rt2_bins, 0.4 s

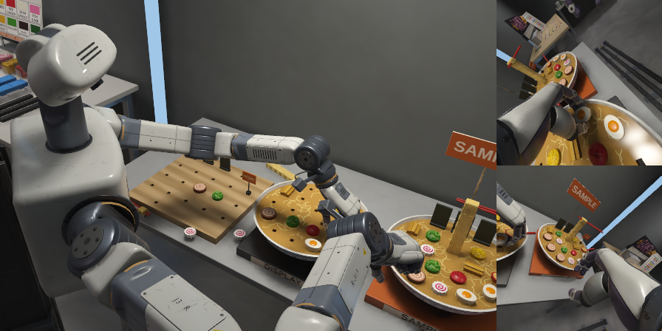R 580 -328 229, 21 2 -98, 97 9 21, 35, tips 15 22 125, 24 71 125, 7 71 125, -10 40 66, -22 39 60. L 622 -108 125, 0 0 -100, -54 84 0, 25, tips 14 -25 124, 24 -65 126, 6 -65 125, -10 -43 56, -22 -42 51. Base. Camera 44 -757 888, 36 74 -56, 91 -42 3

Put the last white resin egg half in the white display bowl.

0 128 128 128 128 128 128 162 128 128 128 128 128 128 128 128 128 128 128 128 128 128 128 129 127 124 133 134 130 229 128 128 128 128 128 128 128 128 128 128 128 128 128 128 128 128 128 128
